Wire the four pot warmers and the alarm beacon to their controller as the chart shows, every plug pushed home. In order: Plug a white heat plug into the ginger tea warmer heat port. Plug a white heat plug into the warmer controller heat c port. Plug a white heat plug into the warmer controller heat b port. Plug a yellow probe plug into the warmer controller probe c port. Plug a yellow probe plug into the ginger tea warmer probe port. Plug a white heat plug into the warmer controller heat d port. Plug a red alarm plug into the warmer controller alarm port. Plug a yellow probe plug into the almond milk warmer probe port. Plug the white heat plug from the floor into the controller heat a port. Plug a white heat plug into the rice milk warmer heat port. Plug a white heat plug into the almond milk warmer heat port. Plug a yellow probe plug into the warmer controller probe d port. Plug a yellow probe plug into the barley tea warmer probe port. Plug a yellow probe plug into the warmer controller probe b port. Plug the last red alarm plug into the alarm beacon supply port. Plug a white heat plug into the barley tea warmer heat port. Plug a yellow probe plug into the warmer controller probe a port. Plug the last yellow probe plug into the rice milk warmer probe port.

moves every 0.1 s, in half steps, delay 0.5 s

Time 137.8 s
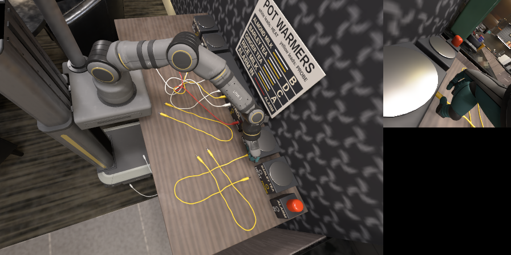C564 R589674305510599504529501404011t514523590i514556591m506537562e508591353

R370478423509470505500
R371484421508472507500
R371488421508476507500
R371490421506478506500
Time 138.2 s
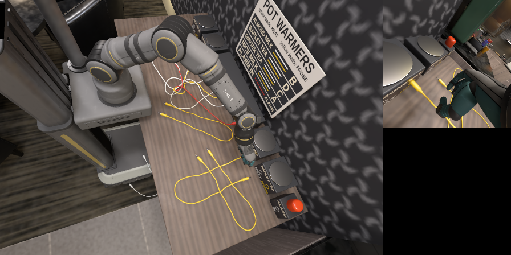C564 R571666295506599511546507411011t514523590i514556591m506537562e495576343

R371492421507480505500
R371494421505482504500
R371496421505484504500e406510453
R371498421505486504500
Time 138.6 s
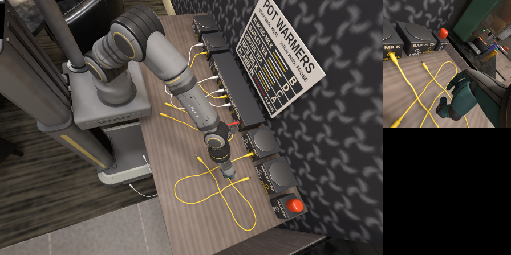C564 R546663281500599516561513422011t514523590i514556591m506537562e477568331

R369498419503488503500
R371500421503488503500
R376502425501490503500
R390502432501492503500
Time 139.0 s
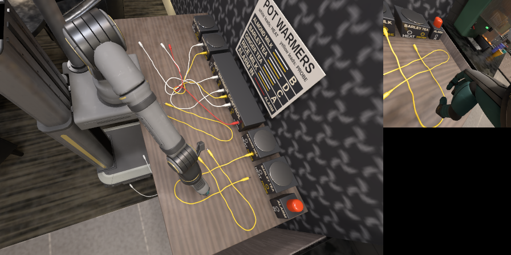C564 R525662268496598518568516429011t514523590i514556591m506537562e459568322

R418502450
R447502469
R476500485
hold
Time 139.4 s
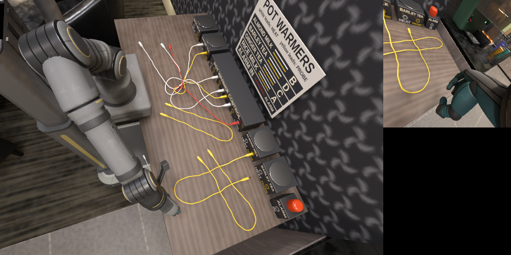C564 R501662254493598520574519435011t514523590i514556591m506537562e445572315

hold
hold
hold
hold
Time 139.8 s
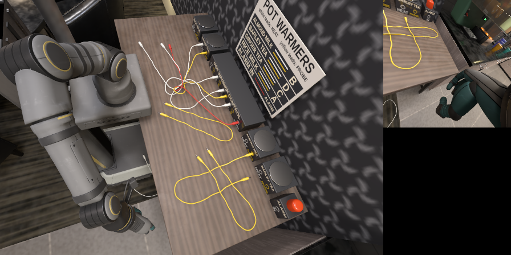C564 R486662245491598520575520437011t514523590i514556591m506537562e439576313

hold
R503500503
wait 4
E502500
E512500
E531499
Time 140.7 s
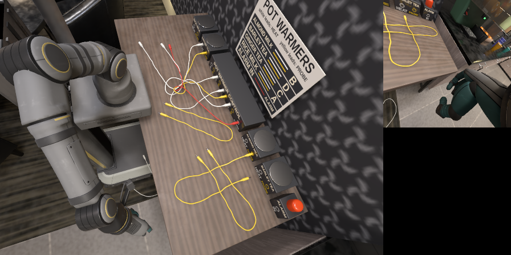C564 R486662245491598520575520437011t514523590i514556591m506537562e439576313

E554499
E579498
E603498
E624498
E643497
R503498500 E658497
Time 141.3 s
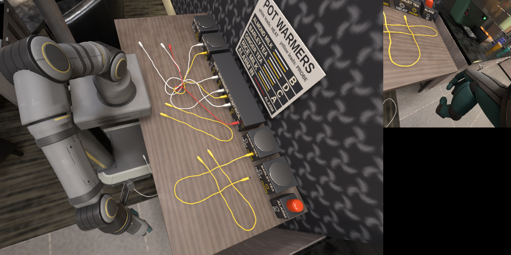C564 R486662245491598520575520437011t514523590i514556591m506537562e439576313

E670497
E678497
E682496
E682496
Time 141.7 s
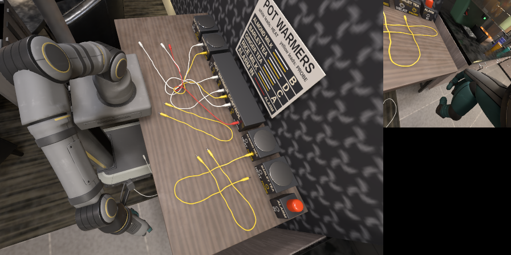C564 R486662245491598520575520437011t514523590i514556591m506537562e439576313

E677496
E668497
E655497
E639498
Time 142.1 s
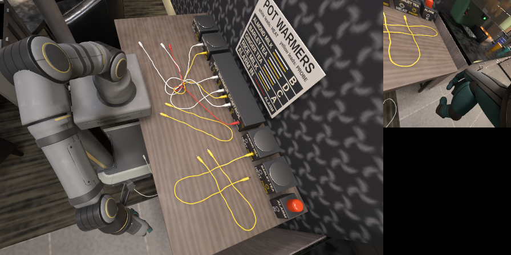C564 R486662245491598520575520437011t514523590i514556591m506537562e439576313

E620498
E598498
E574498
E548499
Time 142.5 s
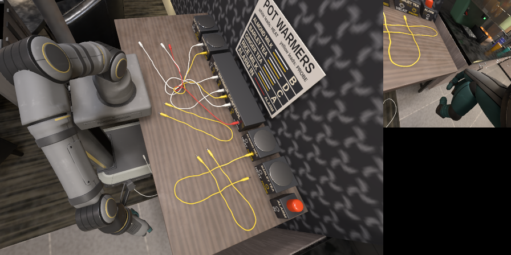C564 R486662245491598520575520437011t514523590i514556591m506537562e439576313

hold
hold
hold
hold
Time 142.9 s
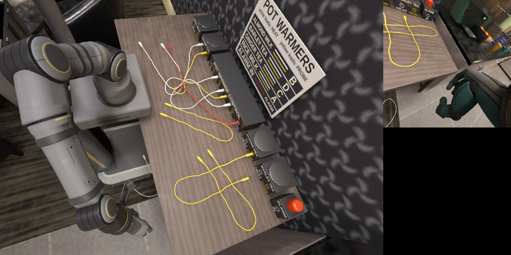C564 R486662245491598520575520437011t514523590i514556591m506537562e439576313

hold
hold
hold
hold
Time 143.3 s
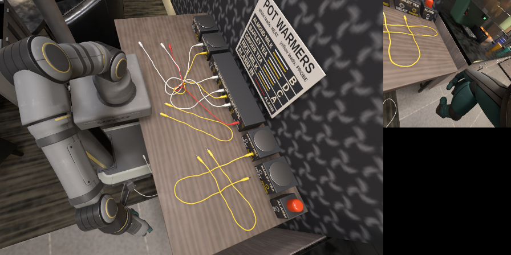C564 R486662245491598520575520437011t514523590i514556591m506537562e439576313

hold
E496500
E483500
E462501
E438501
E413502
E390502
E370503
E352503
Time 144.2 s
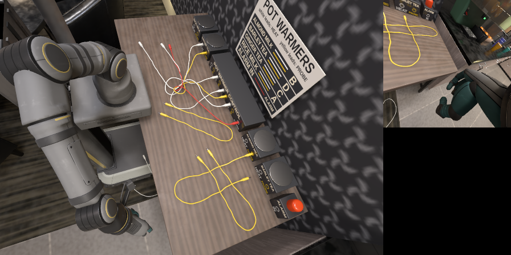C564 R486662245491598520575520437011t514523590i514556591m506537562e439576313

E338503
E327503
E321503
E318504
